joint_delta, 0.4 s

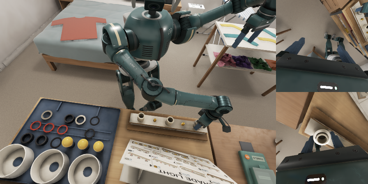R joints 80 -8 -82 47 -104 91 43, 541 67 80, 1 -2 -100, 20 -98 2, 55. L joints 149 63 -112 102 -57 115 -139, 351 332 401, 0 0 -100, 0 -100 0, 110. Torso joints 435. Base. Camera 609 -397 736, -50 31 -81, 45 89 7

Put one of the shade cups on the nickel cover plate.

R483496490487493480494491 L500500500500500500500500
